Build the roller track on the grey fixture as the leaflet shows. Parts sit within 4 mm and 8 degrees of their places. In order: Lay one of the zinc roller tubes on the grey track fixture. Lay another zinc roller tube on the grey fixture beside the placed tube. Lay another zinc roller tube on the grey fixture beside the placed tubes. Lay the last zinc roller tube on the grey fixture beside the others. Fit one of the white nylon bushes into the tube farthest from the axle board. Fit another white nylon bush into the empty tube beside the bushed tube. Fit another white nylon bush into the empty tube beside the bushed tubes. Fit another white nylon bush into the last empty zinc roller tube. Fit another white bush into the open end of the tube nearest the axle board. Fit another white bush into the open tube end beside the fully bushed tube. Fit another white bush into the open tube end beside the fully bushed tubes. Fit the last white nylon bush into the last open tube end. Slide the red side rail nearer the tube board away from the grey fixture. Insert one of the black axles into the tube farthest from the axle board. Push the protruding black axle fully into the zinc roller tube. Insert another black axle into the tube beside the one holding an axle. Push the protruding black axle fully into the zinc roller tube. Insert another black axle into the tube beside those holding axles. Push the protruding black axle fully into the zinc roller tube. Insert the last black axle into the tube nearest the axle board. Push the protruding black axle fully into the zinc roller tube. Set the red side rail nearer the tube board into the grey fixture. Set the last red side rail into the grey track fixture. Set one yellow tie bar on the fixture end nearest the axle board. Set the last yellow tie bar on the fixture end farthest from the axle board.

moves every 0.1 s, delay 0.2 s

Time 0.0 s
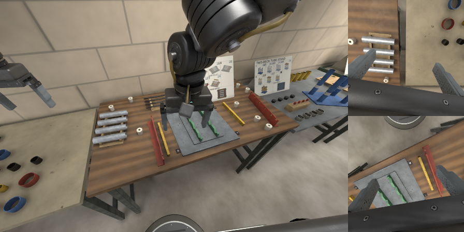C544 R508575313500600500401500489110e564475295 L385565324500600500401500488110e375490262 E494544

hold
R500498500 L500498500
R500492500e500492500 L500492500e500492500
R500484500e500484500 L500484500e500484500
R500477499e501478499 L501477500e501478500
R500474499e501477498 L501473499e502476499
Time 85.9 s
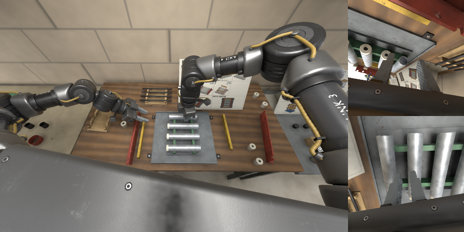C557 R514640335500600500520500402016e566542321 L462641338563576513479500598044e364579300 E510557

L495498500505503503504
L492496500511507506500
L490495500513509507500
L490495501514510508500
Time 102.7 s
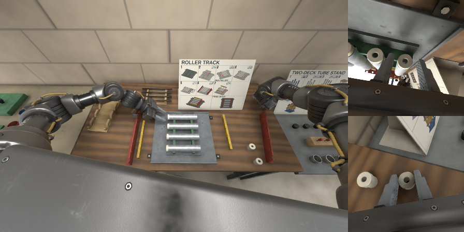C557 R648658378561571536551500414030e614569305 L485651345569572501499500600044e385593313 E510557

R472472491499502513500 L500471499500500517500
R462480488498503518500 L499478499500500519500
R458485488498504520500 L499487500500501519500
R456488488497504520500e509485495 L499494501500501519500e537468530
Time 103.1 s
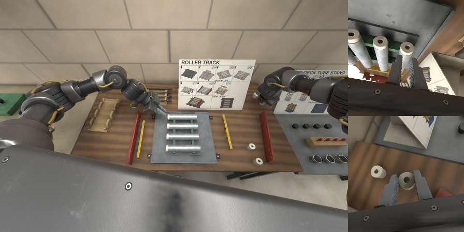C557 R637647375549580534548507413030e621559302 L485640345552585501498500600016e392583324 E510557

R457491488497504520500e507488496 L499499500500500519500e537467527
R456493488497504520500 L499502500500500520500e540468524
R457495486496504520500 L499505500500500520500e543471520
R457497487496504519500 L498509500500500519500e544475516
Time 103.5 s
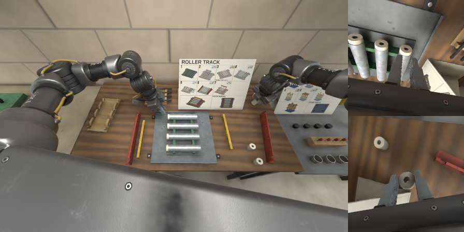C557 R619642369527592528540516410030e625553300 L485639345527596500499500600016e407570335 E510557

R456498487496504519500 L498515500500500518500e544482512
R455499487495504520500 L498522500500500514500e538488508
R456500487495504520500 L499528500500500508500e525494504
R455501487495504520500 L500529500e516498502
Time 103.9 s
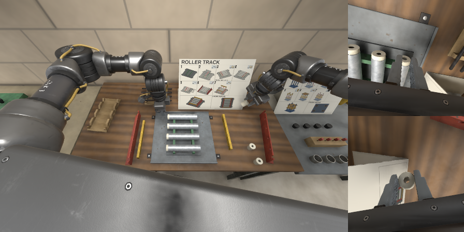C557 R602641364503598522530520407030e626554298 L484645345503600500499500600016e424562340 E510557

R455500487495504519500 L502526500501500501500e512500501
R455501486494504519500 L503518500e511500501
R456502487493504519500 L502509500
R456504487493504519500
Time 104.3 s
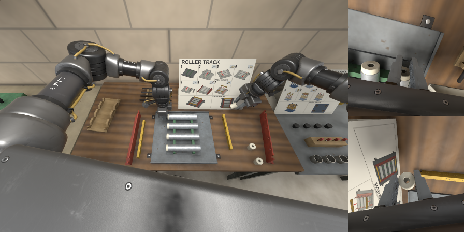C557 R584641358478596515519519404030e628558297 L484655345500600500499500600016e430561341 E510557

R456504487493504519500
R455507486493504519500
R456510487493504519500
R457514487493504518500
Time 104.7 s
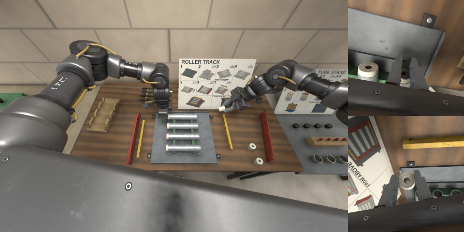C557 R566643353454589507509512401030e627566296 L485656346500600500499500600016e430561341 E510557

R459518488493503518500
R462518489493503516500
R470515492495502512500
R477511495497501507500
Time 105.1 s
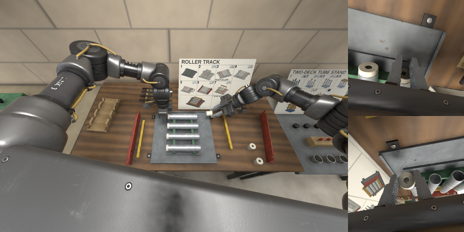C557 R548650347434575501502503400030e624579295 L485656345500600500499500600016e430561341 E510557

R482509498
R488506499
R495502500
hold
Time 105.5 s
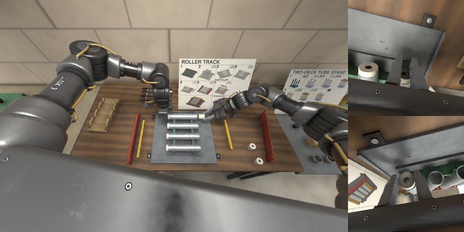C557 R541654346429571499501500400030e620584295 L485656346500600500499500600016e430561341 E510557

hold
hold
R497500500e499497501 L502500499
R495500500 L503500500
R493499500 L503500500
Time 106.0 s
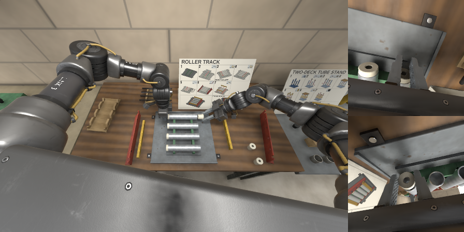C557 R540654346429571499501500400030e620584295 L485656345500600500499500600016e430562341 E510557

R492500500 L502500500
R490499500 L502500500
R489500499
R489500500
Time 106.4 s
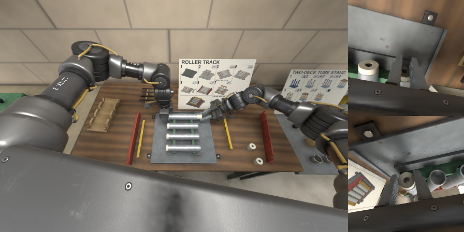C557 R537654346429571499501500400030e618584296 L486656346500600500499500600016e431562341 E510557

R490500500
R493500500
hold
hold
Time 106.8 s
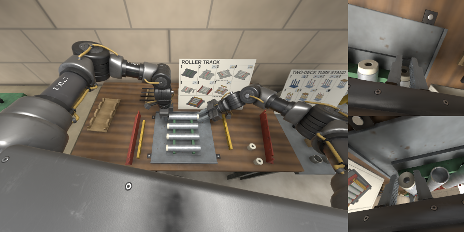C557 R533654346430571499501500400030e616585297 L486656346500600500499500600016e432562341 E510557

hold
R500500500500500500514
hold
hold
hold
